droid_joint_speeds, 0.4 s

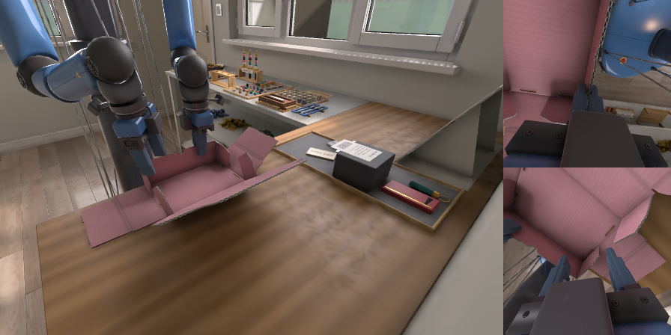R joints -18 6 102 10 -108 -26, 435 -63 870, -5 15 -99, 72 -68 -14, 61. L joints -23 -6 106 1 -102 -68, 364 94 817, -4 0 -100, -100 1 4, 6. Torso joints 720. Base. Camera 963 -205 1158, -66 54 -53, 64 77 0

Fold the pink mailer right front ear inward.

[-0.03, 0.15, -0.14, -0.29, -0.06, -1.18, 0.14, 0.00, 0.00, 0.00, 0.00, 0.00, 0.00, 1.00, 0.000, 0.000, 0.000, 0.000]
